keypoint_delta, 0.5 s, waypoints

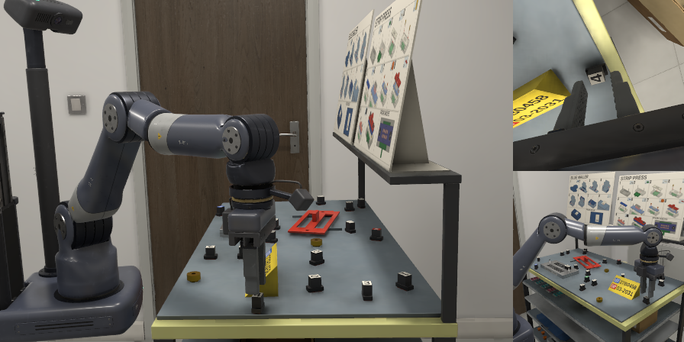R -11 285 752, 0 100 0, -24 0 -97, 31. Base. Camera 342, -1 15 99, 100 4 0

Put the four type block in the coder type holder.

R500523503501500499501500499
